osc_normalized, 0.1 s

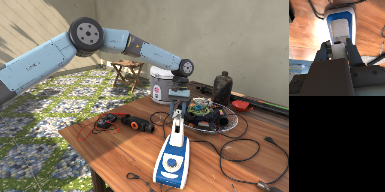R 943 -201 151, -28 -17 -95, 50 -86 1, 42. Camera 292 -642 589, 64 65 -40, 72 -70 1

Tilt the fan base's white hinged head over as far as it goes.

[0.000, -0.001, 0.000, 0.014, 0.003, -0.010, -0.24]
